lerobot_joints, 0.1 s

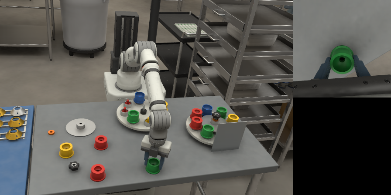R joints 1 54 60 0 66 29, 758 -11 29, 0 0 -100, 50 87 0, 51. Torso joints 470. Base. Camera 1642 -316 912, -82 23 -52, 21 97 10
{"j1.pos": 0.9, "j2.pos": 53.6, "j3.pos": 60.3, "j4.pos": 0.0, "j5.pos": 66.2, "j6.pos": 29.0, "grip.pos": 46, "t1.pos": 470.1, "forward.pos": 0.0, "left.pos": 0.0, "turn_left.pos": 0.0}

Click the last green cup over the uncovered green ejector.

{"j1.pos": 0.9, "j2.pos": 52.8, "j3.pos": 61.0, "j4.pos": 0.0, "j5.pos": 66.4, "j6.pos": 29.1, "grip.pos": 38, "t1.pos": 470.3, "forward.pos": 0.1, "left.pos": 0.0, "turn_left.pos": 0.0}
